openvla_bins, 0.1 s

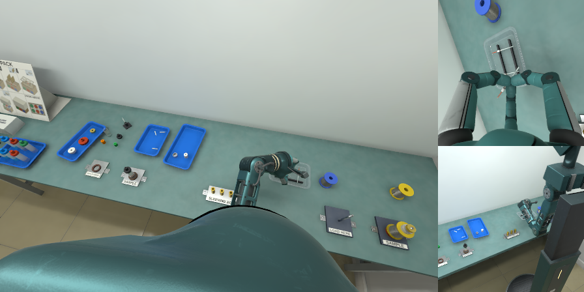R 273 105 766, 48 35 80, -78 58 22, 0, tips 0 -9 136, 7 4 137, -7 4 137. Base. Camera 816, 0 -55 -84

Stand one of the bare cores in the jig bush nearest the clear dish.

123 129 125 125 129 114 0 128 128 128 128 128 128 128 128 128 128 128 128
